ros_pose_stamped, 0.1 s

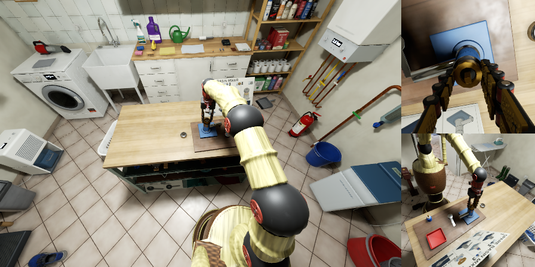R 698 282 1003, 0 0 -100, -13 99 0, 40. Camera 52 209 1736, 57 11 -81, 19 -98 0
pose: {position: {x: 0.6981, y: 0.2817, z: 1.0026}, orientation: {x: -0.064, y: 0.998, z: 0.002, w: 0.002}}
gripper: {position: 0.0396}

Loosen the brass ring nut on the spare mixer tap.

pose: {position: {x: 0.6976, y: 0.2815, z: 1.0026}, orientation: {x: -0.290, y: 0.957, z: -0.002, w: 0.001}}
gripper: {position: 0.0304}
